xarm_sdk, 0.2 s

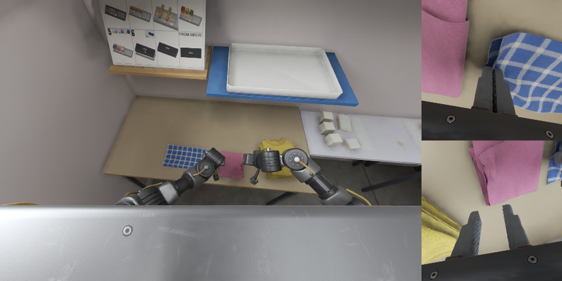R 422 -186 890, 38 14 -91, 10 98 19, 30. L 464 -15 784, 32 0 -95, 10 99 4, 2. Base. Head 0 60. Camera 117 0 1621, 50 0 -87, 0 -100 0
right.set_servo_cartesian([422.5, -186.3, 890.0, 168.5, 21.2, 170.0])
right.set_gripper_position(231)
left.set_servo_cartesian([463.8, -14.6, 783.8, 177.7, 18.8, 173.4])
left.set_gripper_position(15)
base.move(0.0, 0.0, 0.0)
head.move(0.1, 60.0)

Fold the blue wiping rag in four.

right.set_servo_cartesian([422.4, -186.1, 890.2, 168.5, 21.2, 169.9])
left.set_servo_cartesian([463.9, -12.5, 787.9, 178.2, 18.9, 173.5])
left.set_gripper_position(300)
base.move(0.1, 0.0, 0.0)
